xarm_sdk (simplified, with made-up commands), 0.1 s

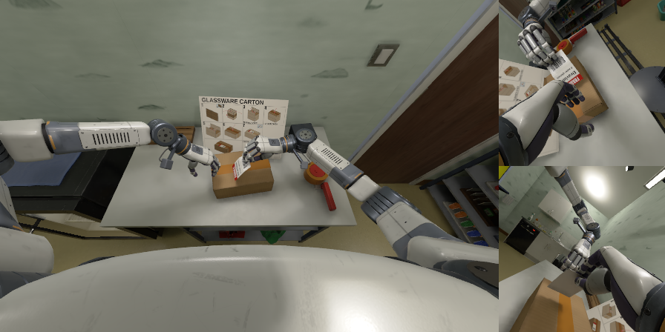R 483 6 220, -12 73 -67, -11 66 74, 0, tips 15 41 124, 21 52 125, 5 53 125, -13 51 121, -28 50 109. L 445 175 183, -11 12 -99, -15 98 14, 52, tips 15 -13 124, 21 -80 125, 4 -81 125, -12 -81 122, -27 -83 109. Base. Head 0 57. Camera 119 0 745, 54 0 -84, 0 -100 0
right.set_servo_cartesian([482.8, 6.2, 220.1, 132.0, 0.3, -170.8])
right.set_gripper_position(0)
right.move_thumb(15.1, 40.7, 123.8)
right.move_index(21.5, 52.0, 125.2)
right.move_middle(4.6, 53.3, 125.0)
right.move_ring(-12.8, 50.6, 121.1)
right.move_little(-28.0, 50.4, 109.5)
left.set_servo_cartesian([444.9, 174.7, 183.0, 172.1, -5.1, -170.4])
left.set_gripper_position(463)
left.move_thumb(15.0, -13.2, 124.3)
left.move_index(20.8, -80.2, 125.1)
left.move_middle(4.0, -80.8, 125.3)
left.move_ring(-12.2, -80.8, 121.9)
left.move_little(-27.4, -82.7, 108.9)
base.move(0.0, 0.0, 0.0)
head.move(0.0, 57.3)

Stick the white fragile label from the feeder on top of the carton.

right.set_servo_cartesian([480.6, 11.3, 191.2, 131.4, -0.1, -170.3])
right.move_thumb(14.4, 46.1, 122.5)
right.move_index(20.9, 46.9, 123.3)
right.move_middle(3.9, 50.9, 123.9)
right.move_ring(-12.8, 50.7, 121.2)
right.move_little(-27.9, 50.4, 109.5)
left.set_servo_cartesian([445.9, 159.7, 176.0, 172.1, -5.1, -170.4])
left.set_gripper_position(465)
left.move_thumb(15.1, -12.6, 124.4)
left.move_index(20.9, -79.6, 125.1)
left.move_middle(3.9, -80.1, 125.3)
left.move_ring(-12.3, -80.7, 121.9)
left.move_little(-28.0, -83.2, 108.9)
base.move(0.0, 0.1, 0.0)
head.move(0.1, 57.3)
